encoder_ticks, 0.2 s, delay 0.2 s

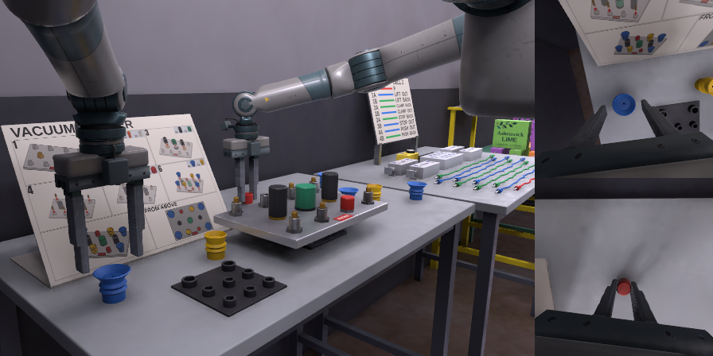R joints 74 7 -92 49 -100 76 -127, 742 -57 26, 0 -1 -100, -15 -99 1, 30. L joints 90 71 -116 106 82 -65 37, 504 483 74, 0 0 -100, 0 -100 0, 80. Torso joints 820. Base. Camera -118 797 340, 66 -72 -21, -74 -68 0
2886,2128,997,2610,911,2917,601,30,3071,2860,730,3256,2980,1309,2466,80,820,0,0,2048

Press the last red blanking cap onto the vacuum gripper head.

2915,2164,993,2797,904,2960,747,20,3071,2860,730,3256,2980,1309,2466,80,820,0,0,2048
